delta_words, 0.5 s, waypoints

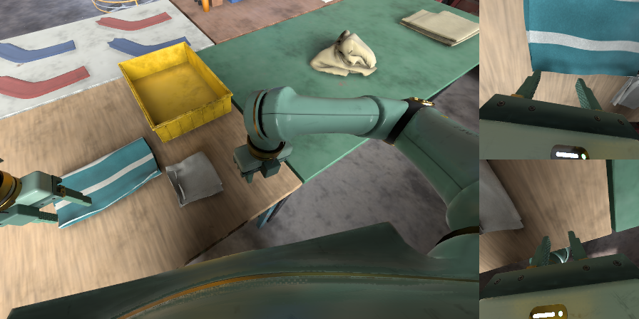R 44 417 192, -3 100 -2, 91 4 41, 35. L -394 422 107, 9 100 4, 87 -10 48, 68. Base. Camera 1289, 0 87 49, 100 0 0

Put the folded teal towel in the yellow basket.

R right 0 L away 1 tipaway 0 B554532527
